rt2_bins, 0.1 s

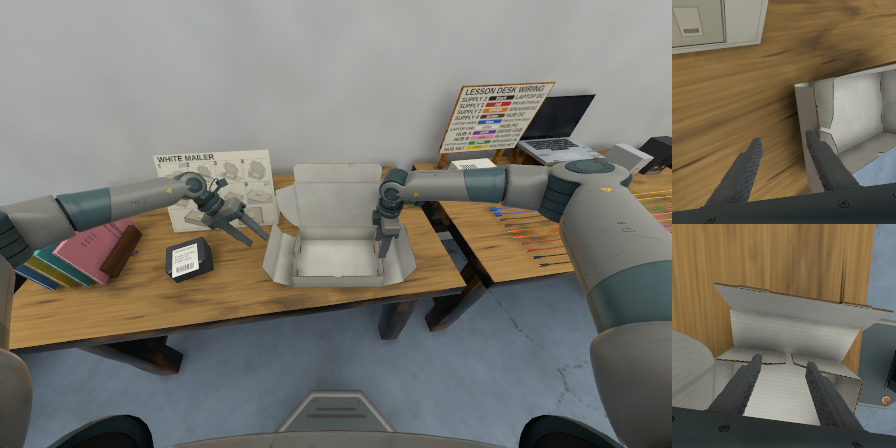R 605 -153 82, 0 0 -100, -100 -1 0, 63. L 620 274 100, 0 -49 -87, 0 -87 49, 62. Base. Head 0 47. Camera 133 2 699, 68 0 -73, 0 -100 0

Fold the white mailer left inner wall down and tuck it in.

0 128 128 128 128 128 128 128 128 116 132 137 128 128 131 128 128 128 128 128
